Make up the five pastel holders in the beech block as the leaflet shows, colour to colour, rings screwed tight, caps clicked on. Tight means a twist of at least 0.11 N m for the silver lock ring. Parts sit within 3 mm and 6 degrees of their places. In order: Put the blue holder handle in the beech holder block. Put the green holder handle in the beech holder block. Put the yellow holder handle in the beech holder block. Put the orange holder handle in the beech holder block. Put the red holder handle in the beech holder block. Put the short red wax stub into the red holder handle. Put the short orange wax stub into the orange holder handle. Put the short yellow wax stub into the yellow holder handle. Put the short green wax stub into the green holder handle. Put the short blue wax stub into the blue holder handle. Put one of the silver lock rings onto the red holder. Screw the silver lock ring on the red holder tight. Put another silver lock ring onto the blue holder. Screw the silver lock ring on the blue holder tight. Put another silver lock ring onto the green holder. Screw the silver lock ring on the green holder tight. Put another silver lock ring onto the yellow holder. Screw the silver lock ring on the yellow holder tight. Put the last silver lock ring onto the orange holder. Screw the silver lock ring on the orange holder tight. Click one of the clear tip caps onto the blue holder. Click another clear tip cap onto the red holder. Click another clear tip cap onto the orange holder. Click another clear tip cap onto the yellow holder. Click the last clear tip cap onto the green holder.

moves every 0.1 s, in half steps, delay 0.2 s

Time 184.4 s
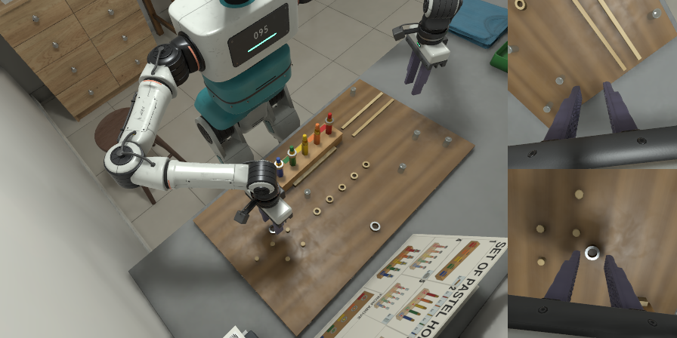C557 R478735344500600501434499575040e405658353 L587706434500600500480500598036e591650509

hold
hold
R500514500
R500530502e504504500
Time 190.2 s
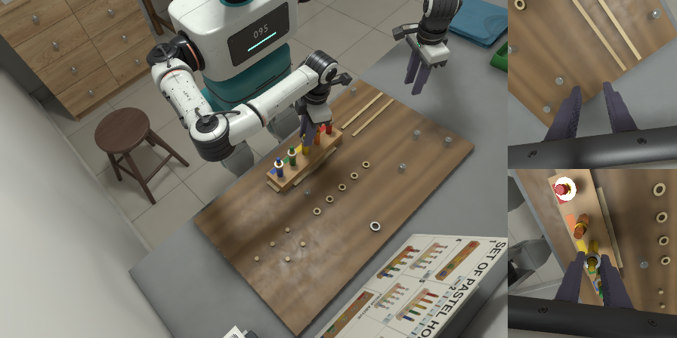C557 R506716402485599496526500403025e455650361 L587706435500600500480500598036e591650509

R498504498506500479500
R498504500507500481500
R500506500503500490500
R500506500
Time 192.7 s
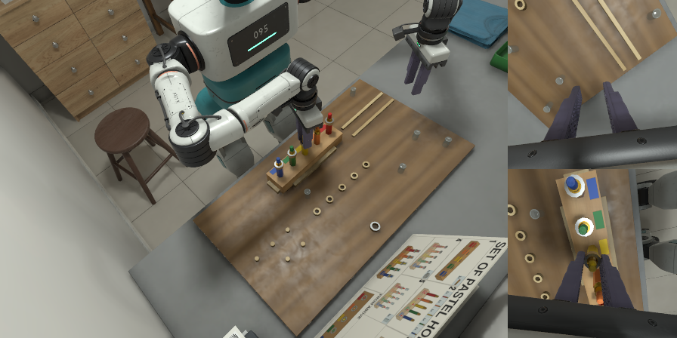C557 R506718402501600500475500597025e445647357 L587706435500600500480500598036e591650509

R498504500500618500500
R498504500500618502500
R500504500502616502500e500486502
R500504500500598500500
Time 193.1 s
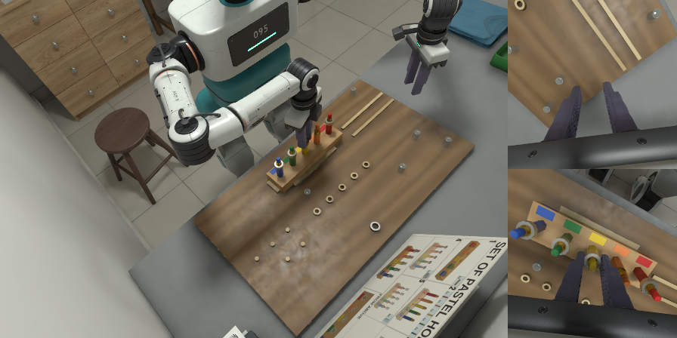C557 R506718402500600500568500573025e445645357 L587706435500600500480500598036e591650509

R498504500500574500510
R498504500500542500509
hold
hold
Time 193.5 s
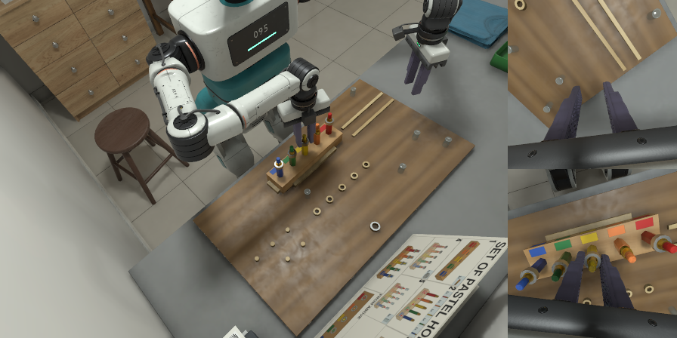C557 R506718402501600500596499528025e445643358 L587706435500600500480500598036e591650509

R502500500500492500500
R502500500500450500500
R500500500500406500500
R498500500500386500500
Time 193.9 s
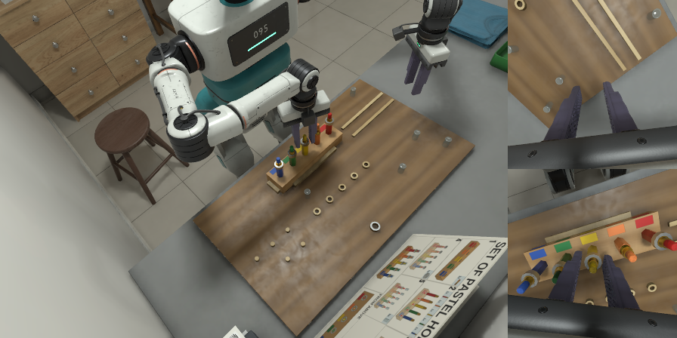C557 R506718402501600500595499533034e445643358 L587706435500600500480500598036e591650509

R498500500500382500500
R500500500500382500500
R502498498498384500500
R500500498498382500500e504502502
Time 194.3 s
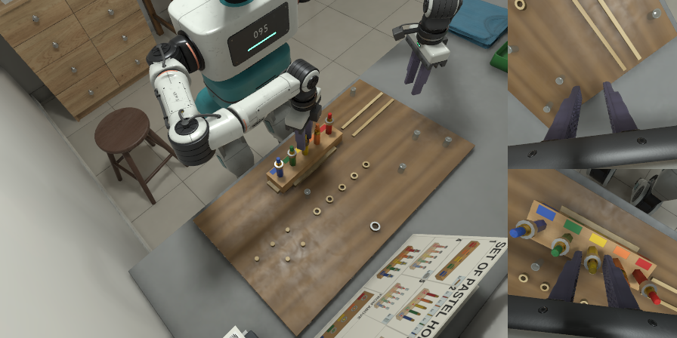C557 R505718402500600501538499593034e445646357 L587706435500600500480500598036e591650509

R500500500500382500500
R500500500500382500500
R500500500500382500500
R500500500500382500500
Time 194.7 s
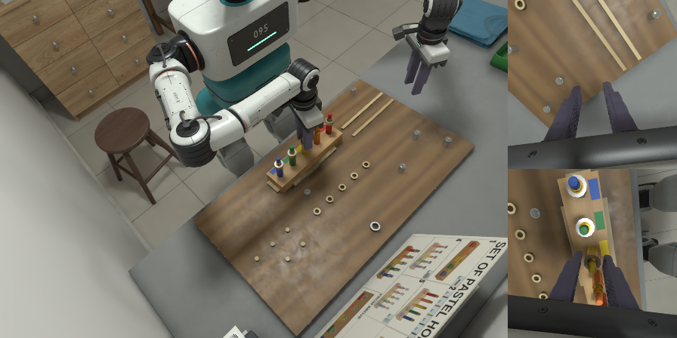C557 R506718402500600500452500588034e445647357 L587706435500600500480500598036e591650509

R500500500500382500500
R500500500500382500500
R502498500500384500500e500500500
R500498500498384500500
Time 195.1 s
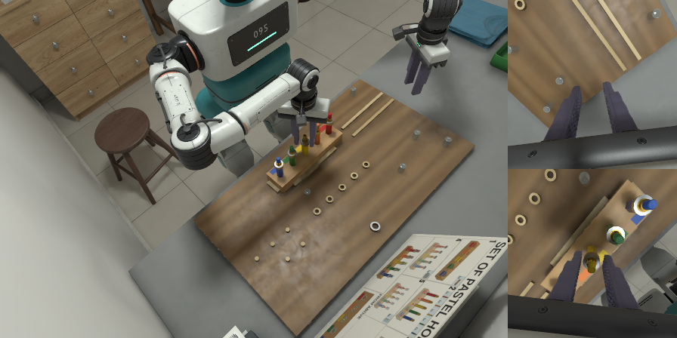C557 R506718402500600500400500506034e445650357 L587706435500600500480500598036e591650509

R500500500498382500500
R500500500500382502500
R500500500500382502500
R500500500500382500500
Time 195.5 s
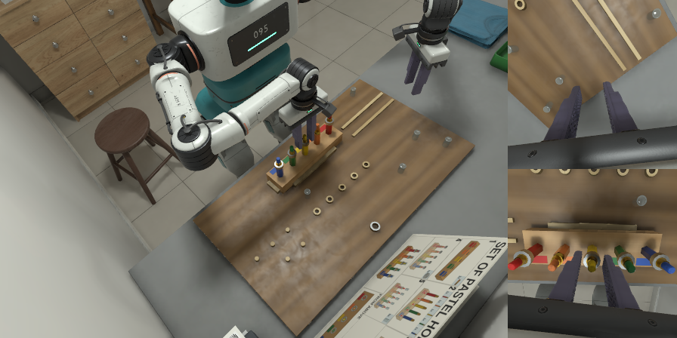C557 R506718402501600500425500434034e445650357 L587706435500600500480500598036e591650509

R500500500500384500500
R500500500500392500500e500500500
R500500500500408500484
R500500500500446500500
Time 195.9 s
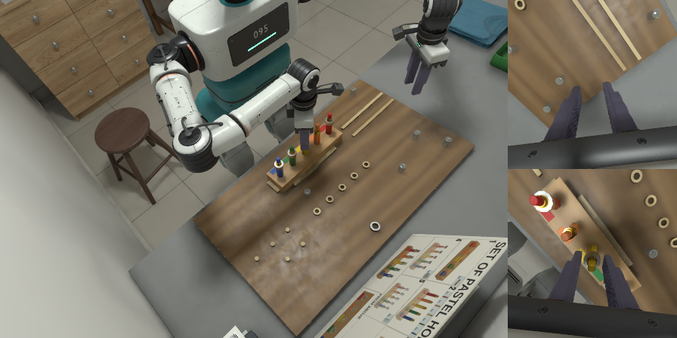C557 R506718402500600500503500400034e445652357 L587706434500600500480500598036e591650509

hold
hold
hold
hold
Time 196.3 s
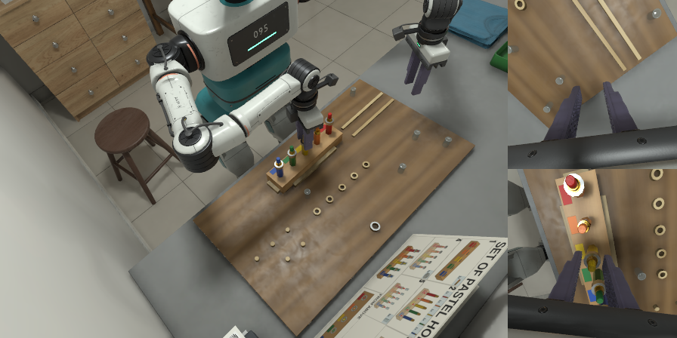C557 R506718402500600500535500406028e445652357 L587706434500600500480500598036e591650509

hold
hold
hold
R500500500500548500500
R500500500500598500500
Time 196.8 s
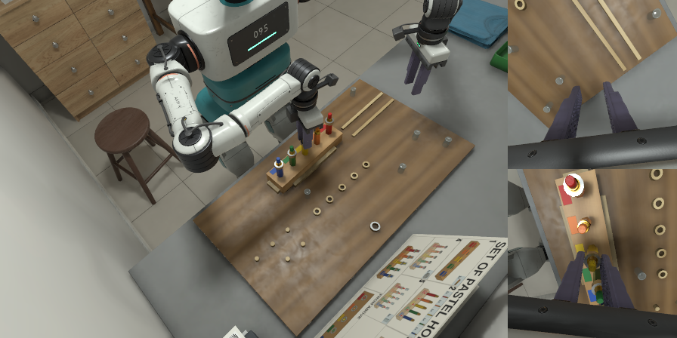C557 R506718402500600500535500406026e445652357 L587706435500600500480500598036e591650509

R500500500500616500500
R500500500500618500500e498488500
R500500500500618500500
R500500500500618500500
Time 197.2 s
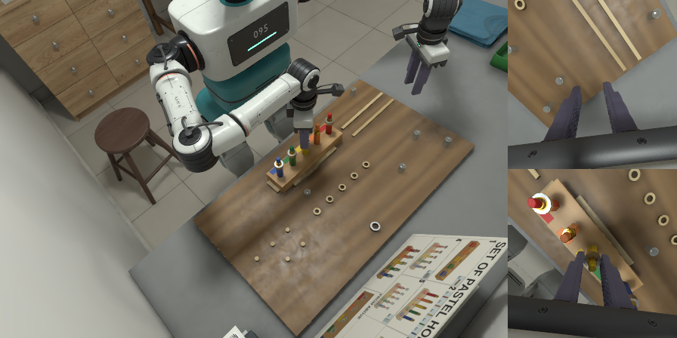C557 R506718402500600500467500406026e445651357 L587706435500600500480500598036e591650509

R500500500500618500500
R500500498500618500500
R500500498500618500500
R500500498500618500500
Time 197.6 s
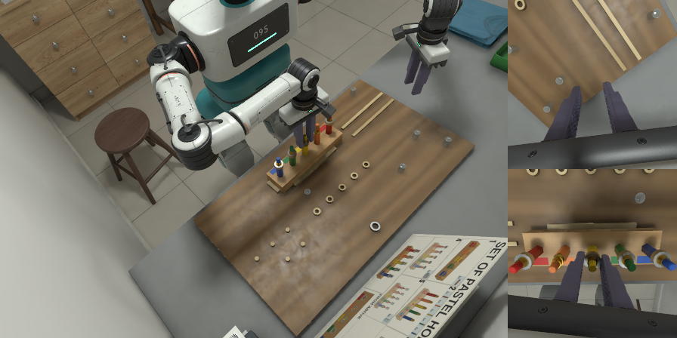C557 R506718402500600500410500456026e445650357 L587706435500600500480500598036e591650509

R500500498500618500500
R498500500500618500500e498486500
R498500500500618500500
R498500500500618500500
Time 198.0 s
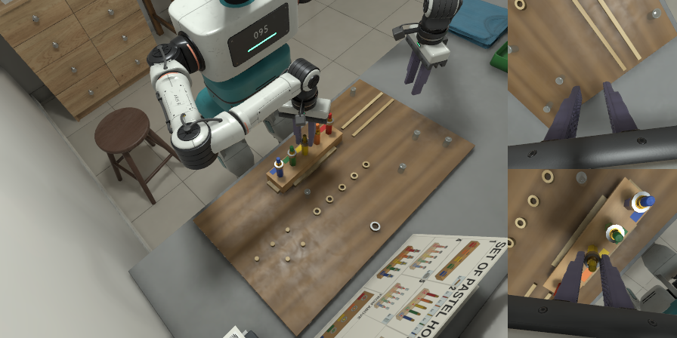C557 R506718402500600500415500552026e445648357 L587706435500600500480500598036e591650509

R498500500500618502500
R500500500500618502500
R500500500500618500500
R498500500500618500500e500488502
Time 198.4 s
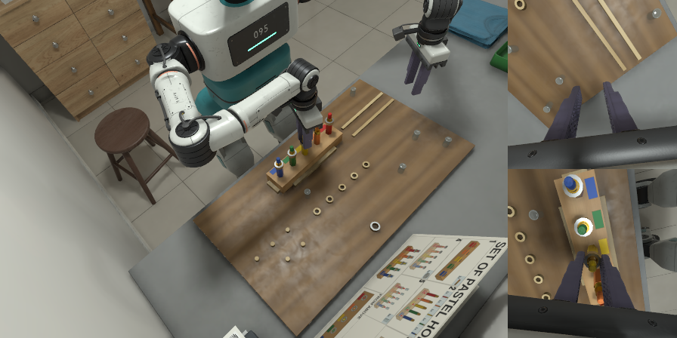C557 R506718402500600500488500599026e445647357 L587706435500600500480500598036e591650509

R498500500500618500500
R498500500500614502500
R500500500500596502500
R500500500500572500510
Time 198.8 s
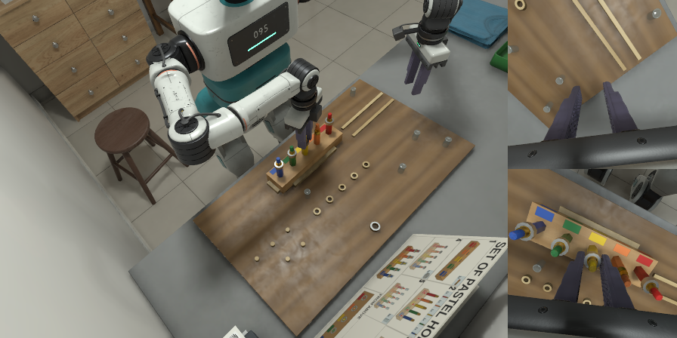C557 R506718402501600500561500579026e445645357 L587706434500600500480500598036e591650509

R498500500500540500508
hold
R500500500500502502500
hold
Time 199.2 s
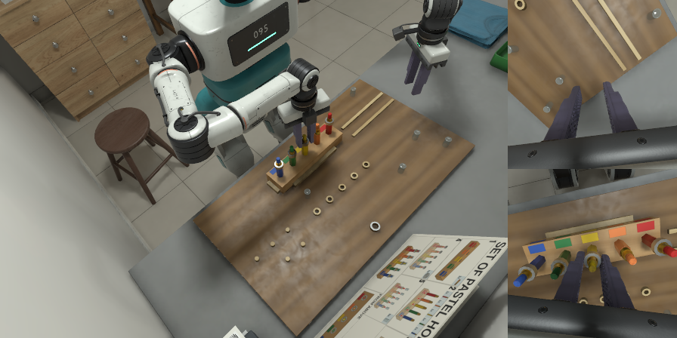C557 R506718402501600500593499536026e445644357 L587706435500600500480500598036e591650509

R500500500
R500500500500492500500
R500500500500450500500e500498500
R500500500500406500500
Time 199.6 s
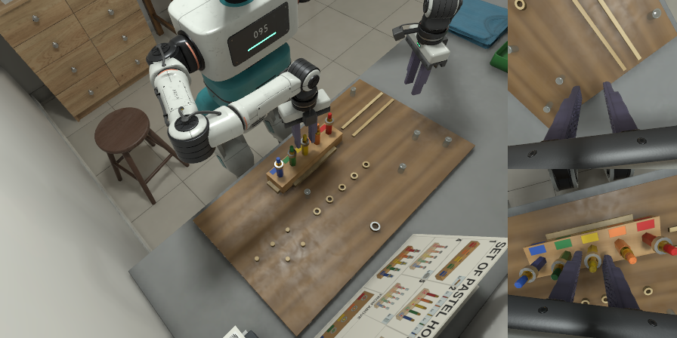C557 R506718402500600500594500535034e445644358 L587706435500600500480500598036e591650509

R500500500500386500500
R500500500500382500500
R500500500500382498500
R500500500500382498500
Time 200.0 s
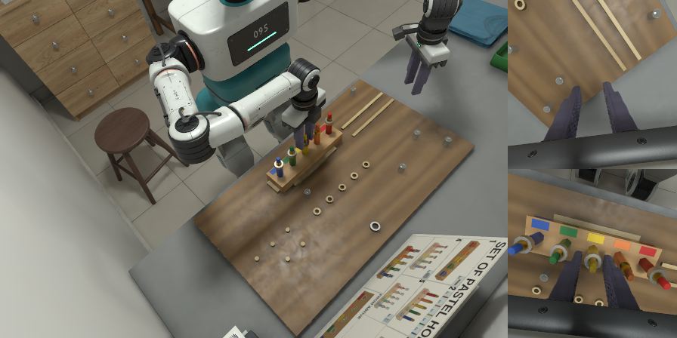C557 R506718402500600500559500581034e445645357 L587706435500600500480500598036e591650509

R500500500500382500500
R500500500500382500500e500504500
R500500500500382500500
R500500500500382500500
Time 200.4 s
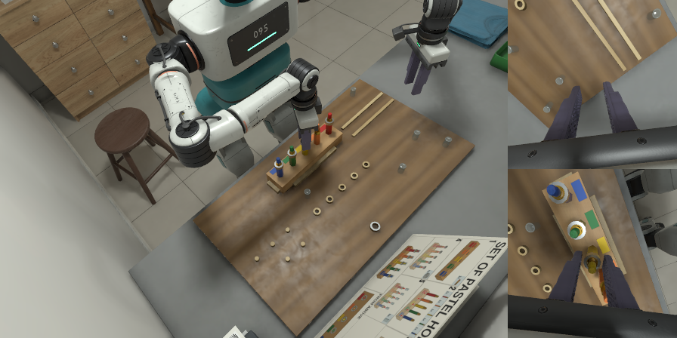C557 R506718402500600500474500596034e445648357 L587706435500600500480500598036e591650509

R500500500500382500500
R500500500500382500500
R500500500500384500500
R502500500498384500500e504500502
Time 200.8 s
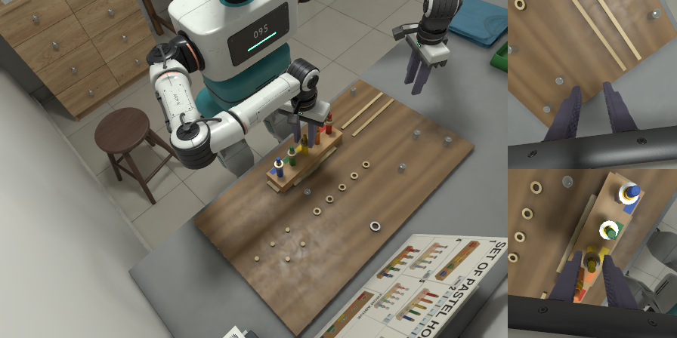C557 R506718402500600500408500540034e445649357 L587706435500600500480500598036e591650509

R500500500498382500500
R500500500500382500500
R500500500500382500500
R500500498500382500500
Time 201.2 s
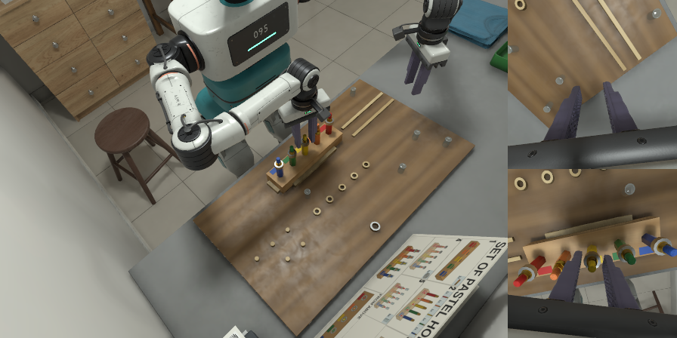C557 R506718402500600500411500454034e445650357 L587706435500600500480500598036e591650509

R500500500500382500500
R500500500498384500500e500496500
R500500500498392500500
R500500500500408500484
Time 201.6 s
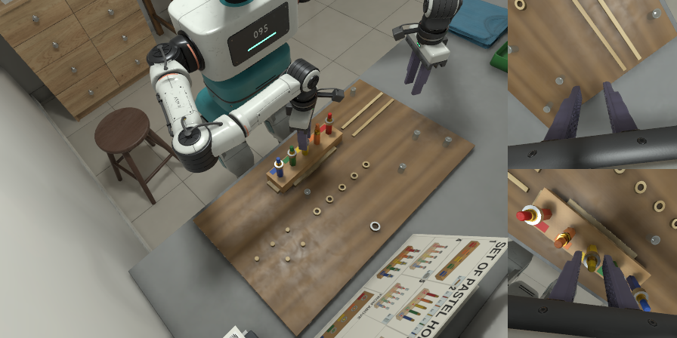C557 R506718402500600501481501402034e445652357 L587706435500600500480500598036e591650509

R500500500500446500500
hold
hold
hold
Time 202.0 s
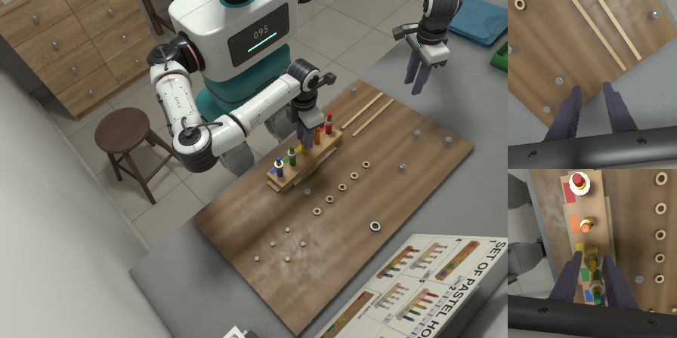C557 R506718401500600500544500410028e445652357 L587706434500600500480500598036e591650509

hold
R500500500500550500500
R500500500500598500504
R500500500500616500500
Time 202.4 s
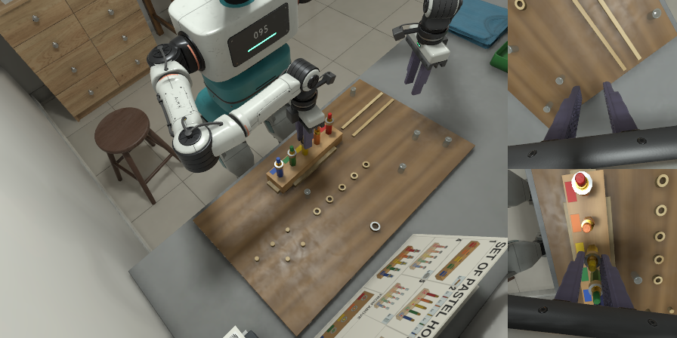C557 R506718402500600500540500408025e445652357 L587706434500600500480500598036e591650509

R500500500500618500500
R500500500500618500500
R500500500500618500500e500492500
R500500500500618500500
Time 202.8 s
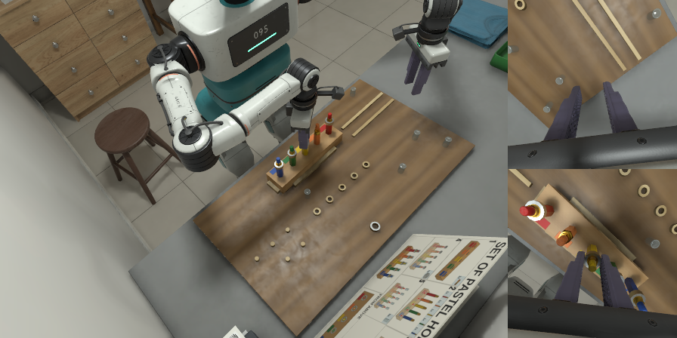C557 R506718402500600500455500410025e445651357 L587706435500600500480500598036e591650509

R500500498500618500500
R500500498500618500500e498490500
R500500498500618500500
R500502498500618500500
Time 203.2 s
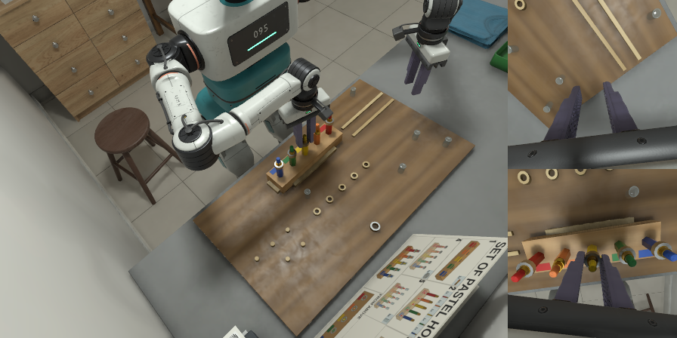C557 R506718402500600500405500468025e445650357 L587706435500600500480500598036e591650509

R500502498500618500500
R498502498500618500500
R498502498498618500500
R498502500498618500500e502488502
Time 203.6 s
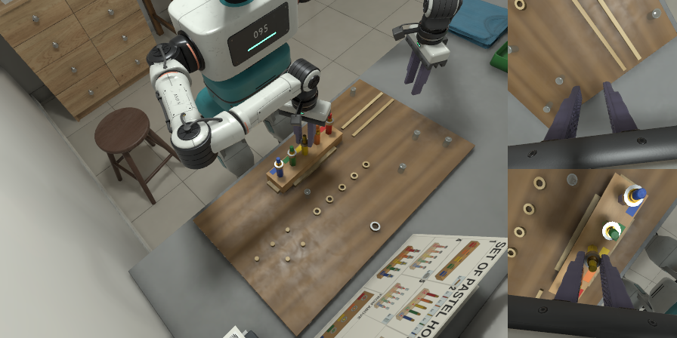C557 R506718402500600501416500554025e445649357 L587706435500600500480500598036e591650509

R498502500500618500500
R498502500500618500500
R500502500500618500500
R500502500500618500500e502484504
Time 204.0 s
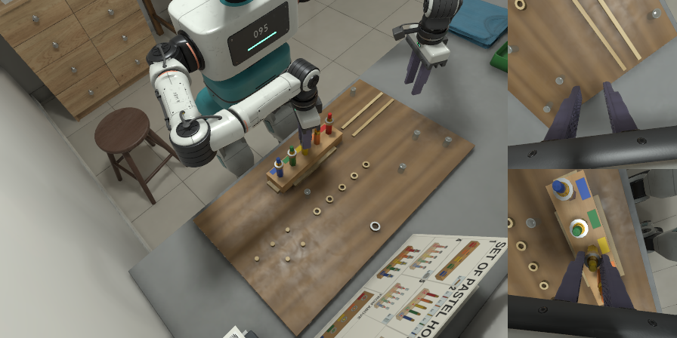C557 R506718402501600500500500600025e445647357 L587706435500600500480500598036e591650509

R498502500500614500500
R498502500500596500500
R500502500500572502510
R500502500500540502509
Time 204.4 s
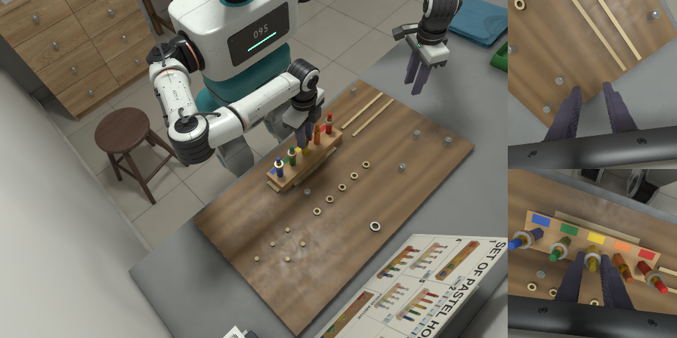C557 R506718402501600500570499572025e445645357 L587706435500600500480500598036e591650509

hold
hold
R500500500
R500498500500500500500
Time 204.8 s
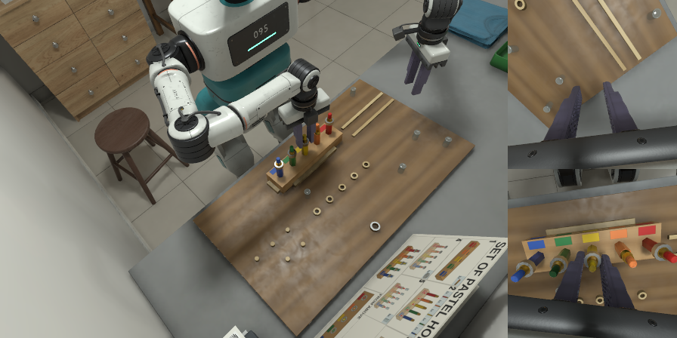C557 R506718402500600500590500544035e445644358 L587706435500600500480500598036e591650509

R500498500500492500500
R500500500500452500500
R500500500500410500500
R500500500500390500500
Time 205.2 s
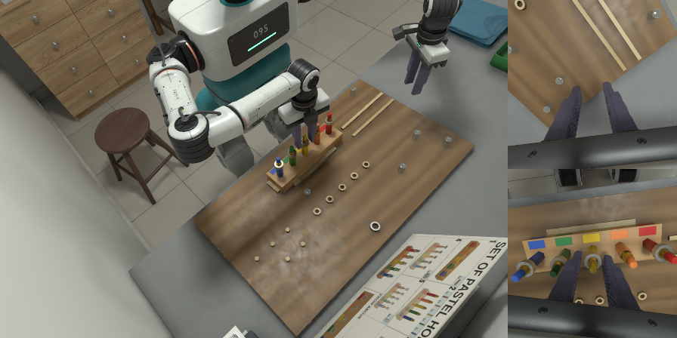C557 R506718402500600500587500550034e445644358 L587706435500600500480500598036e591650509

R500500500500386500500
R500500500500386500500
R500500500500386500500e500502500
R502500500500388500500
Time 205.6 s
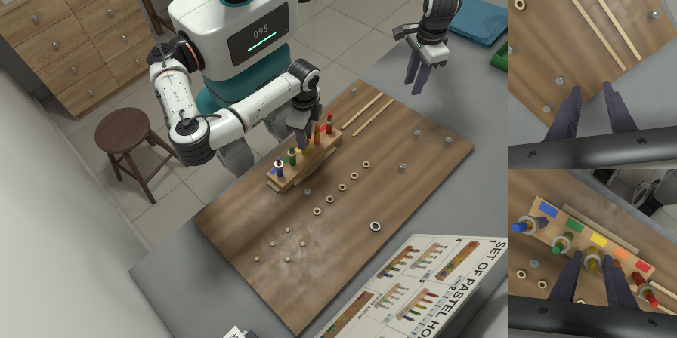C557 R506718402500600500533500595034e445646357 L587706434500600500480500598036e591650509

R502500500500388500500
R500500500500386500500
R500500500500386500500
R500500500500386500500
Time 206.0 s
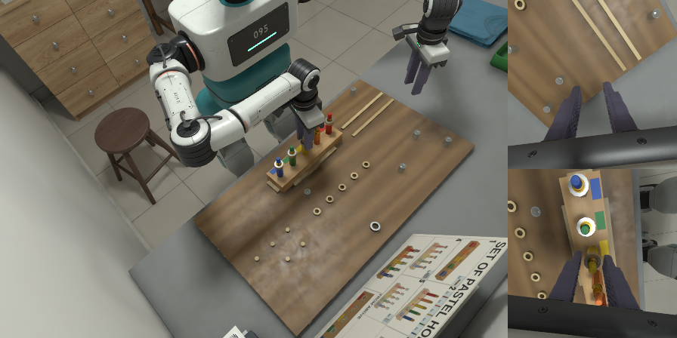C557 R506718402500600500450500587034e445648357 L587706435500600500480500598036e591650509

R500500500500386500500
R500500500500388500500e500502500
R500500500500388500500
R500500500500386500500
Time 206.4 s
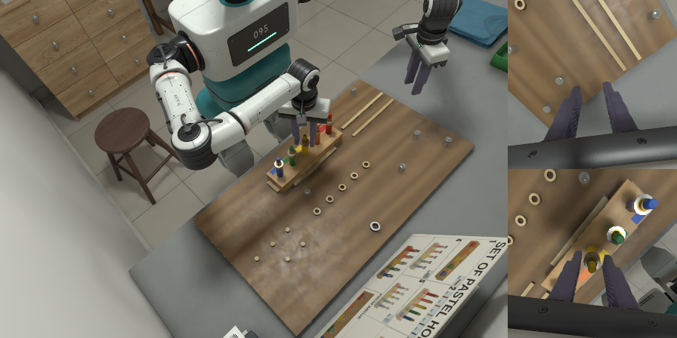C557 R506718402500600500400500507034e445650357 L587706434500600500480500598036e591650509

R500500500500386500500
R500500500500386500500
R500502500500388500500e500500500
R500502500498396500500
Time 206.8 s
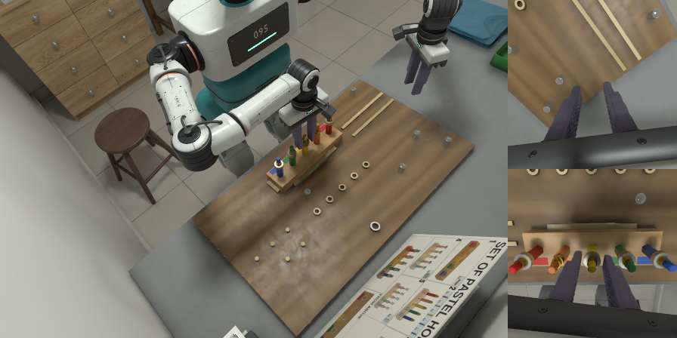C557 R506718402500600500429501429034e445652357 L587706434500600500480500598036e591650509

R500500500498410500484
R498500500500446500500
R500500500500482500500
hold
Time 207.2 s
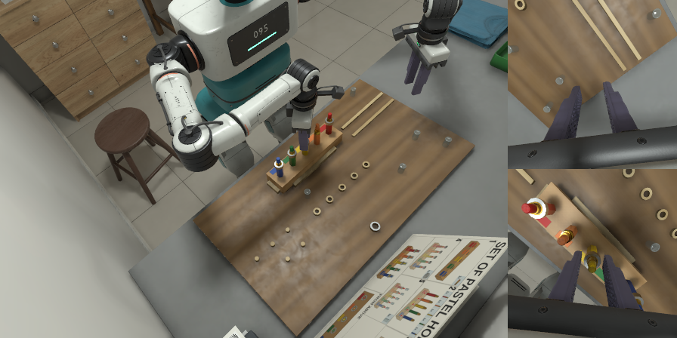C557 R506718402500600500489500401034e445651357 L587706435500600500480500598036e591650509

hold
hold
R500500500500546500500
R500500500500592500500
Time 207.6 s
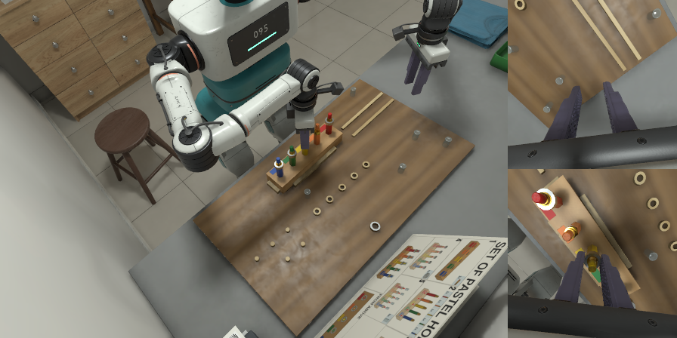C557 R506718402500600500497500400025e445652357 L587706435500600500480500598036e591650509

R500500500500606500500
R500500500500608500500
R500500498500608500500
R500500498500608500500e498488500
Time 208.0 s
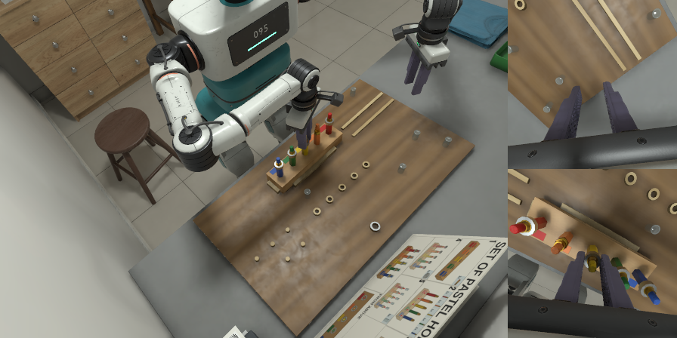C557 R506718402500600500446500416025e445651357 L587706435500600500480500598036e591650509

R500500498500608500500
R500500498500608500500
R500500498500610500500
R500500498500610500500
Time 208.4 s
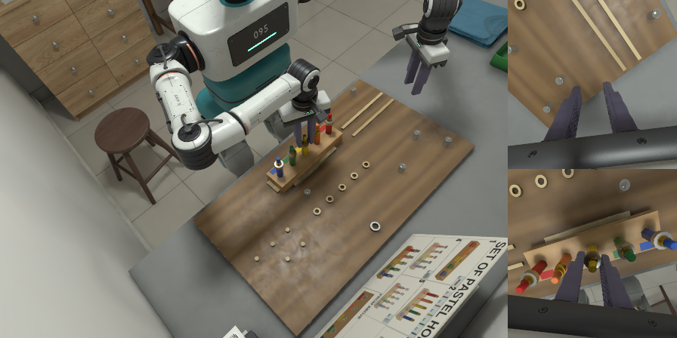C557 R506718402500600500402500482025e445650357 L587706435500600500480500598036e591650509

R498500500500608500500
R498500500500608500500
R498500500500608500500e498488500
R498500500500608502500
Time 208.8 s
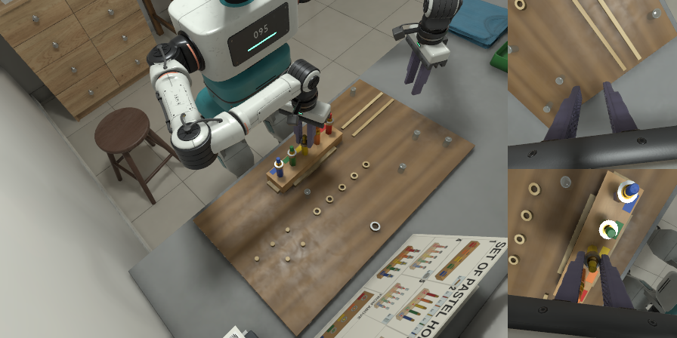C557 R506718402500600500420500561025e445649357 L587706435500600500480500598036e591650509

R500500500500608502500
R500500500500608500500
R498500500500608500500
R498500500500610500500
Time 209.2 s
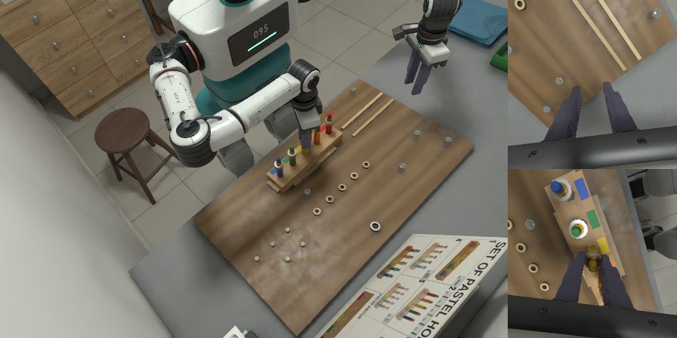C557 R506719402500600500490500599025e445647357 L587706434500600500480500598036e591650509

R500500500500610500500e500486502
R500500500500606502500
R500500500500596502500
R500500500500582500500
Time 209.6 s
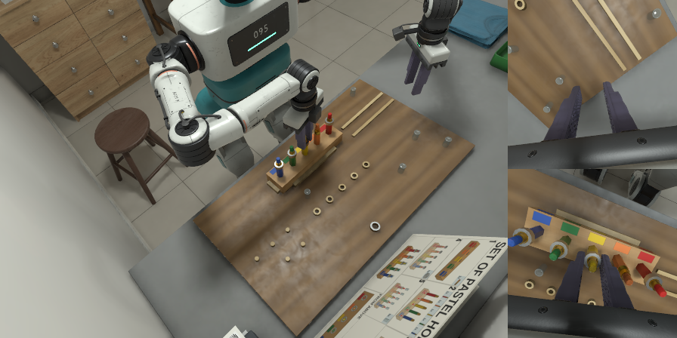C557 R506719402501600500566499575025e445646357 L587706434500600500480500598036e591650509

R498500500500566500500
R498500500500552500500
R500500500500546502500
R500500500500544502500
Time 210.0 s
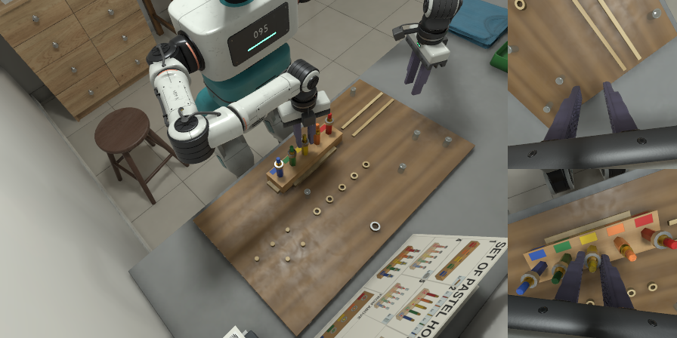C557 R506719402501600500598499521025e445644357 L587706435500600500480500598036e591650509

R500500500500544500500
R498500500498544500500
R500500500500534500500
R500500500500524500500
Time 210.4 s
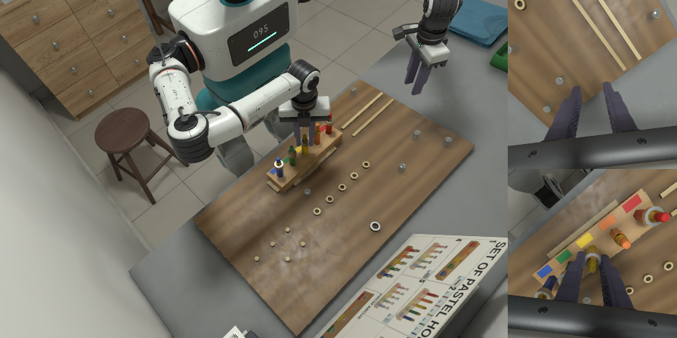C557 R506719402501600500599499484025e445643358 L587706434500600500480500598036e591650509

R500500500
R500500500500506500500
hold
hold
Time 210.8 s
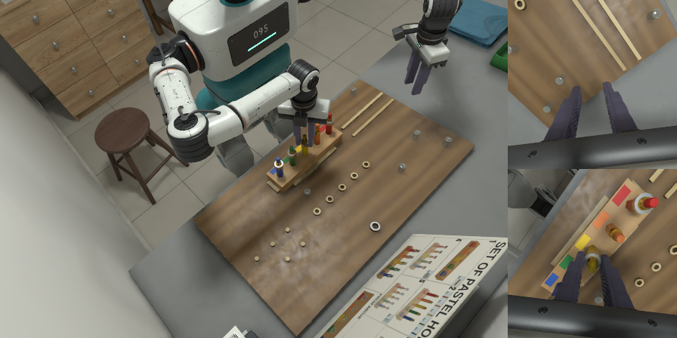C557 R506719402501600500596499471026e445643358 L587706435500600500480500598036e591650509

R500500500500502500510
hold
hold
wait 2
R500500500500502500500
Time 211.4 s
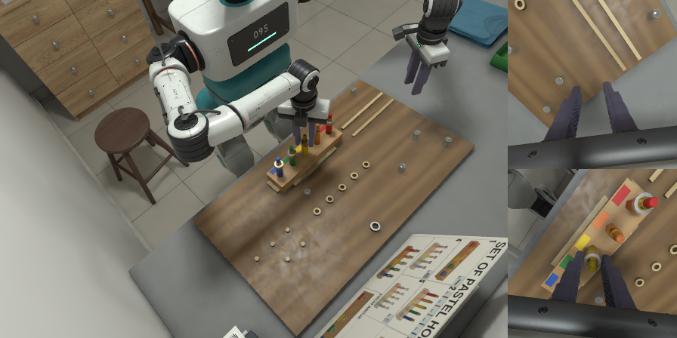C557 R506719402500600500595500470036e445643358 L587706435500600500480500598036e591650509

R500488500
R500466500
R504438496498492500500
R509416487498476500500
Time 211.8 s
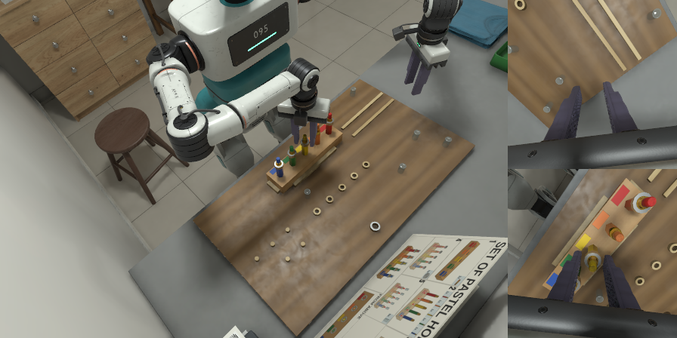C557 R506715402501600500595499469035e444642358 L587706434500600500480500598036e591650509

R518418476498454500500
R527444462494432500500
R536476453492414503504e512498505
R540500449492404503500e516508505
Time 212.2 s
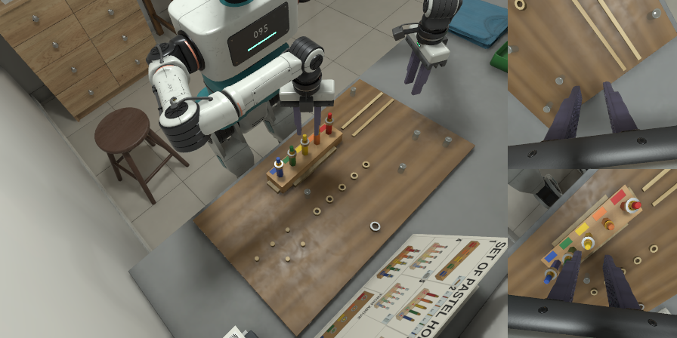C557 R509700398501600498600499494035e444636359 L587706435500600500480500598036e591650509

R540520447492402505500
R540532445490402505500
R542538445490400505500
R542538447490400505500
